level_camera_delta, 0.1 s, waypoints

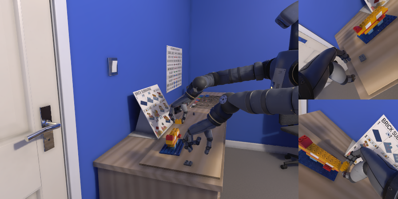R 151 313 1068, 1 100 0, -96 1 29, 25, tips 15 25 124, 23 66 125, 5 65 125, -10 43 56, -22 42 51. L 185 339 756, 0 100 0, 90 0 -44, 46, tips 15 -16 125, 23 -77 126, 7 -77 125, -9 -40 65, -21 -39 59. Base. Camera 440, 0 18 98, 100 1 0

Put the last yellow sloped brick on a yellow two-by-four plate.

R477507464500503501486t504539484i498481494m500478489r500500500l500500500 L499499500500500500501t500501500i499500500m500500500r500500500l500500499 B501500501
